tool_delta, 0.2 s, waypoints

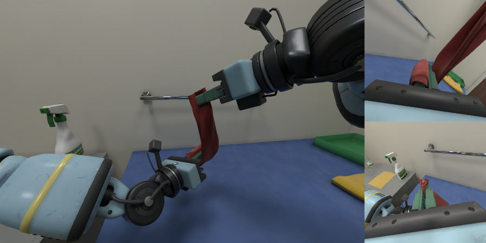R 48 42 295, -61 41 68, 72 -7 69, 5. L 62 209 343, 68 -8 73, 67 -33 -66, 4. Base. Head -8 18. Camera 374, 0 31 95, 100 0 0

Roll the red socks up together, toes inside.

R493499504499499500495 L500501507495505549496 B500500500 E500502
